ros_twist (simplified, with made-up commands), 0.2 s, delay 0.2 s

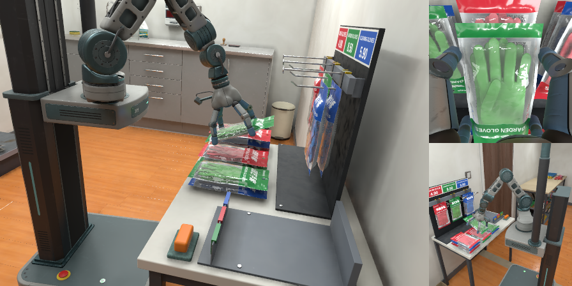R 513 27 127, 38 -3 -93, 71 64 27, 160, tips 0 -91 157, 89 0 157, 0 89 157, -91 0 157. Base. Camera 525 -979 489, -8 92 -38, 99 11 7

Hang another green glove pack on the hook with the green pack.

twist: {linear: {x: 0.055, y: -0.008, z: 0.075}, angular: {x: -0.04, y: -0.70, z: -0.04}}
gripper: {position: 0.146}
thumb: {thumb_x: 0.000, thumb_y: 0.000, thumb_z: 0.000}
index: {index_x: 0.000, index_y: 0.000, index_z: 0.000}
middle: {middle_x: 0.000, middle_y: 0.000, middle_z: 0.000}
ring: {ring_x: 0.000, ring_y: 0.000, ring_z: 0.000}
cmd_vel: {linear: {x: 0.000, y: 0.000}, angular: {z: 0.00}}
